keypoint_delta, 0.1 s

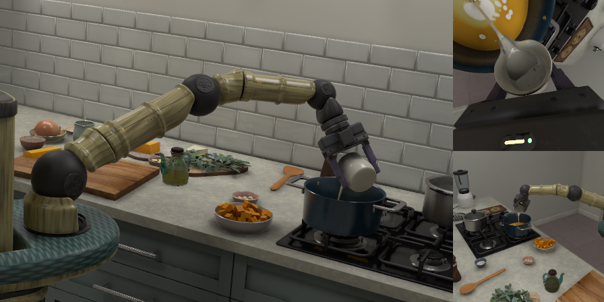R 369 497 1761, 48 79 -38, 88 -42 24, 77. Camera 1595, 2 25 97, 100 -9 0

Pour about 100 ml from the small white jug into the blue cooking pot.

R505497486501507524486517513
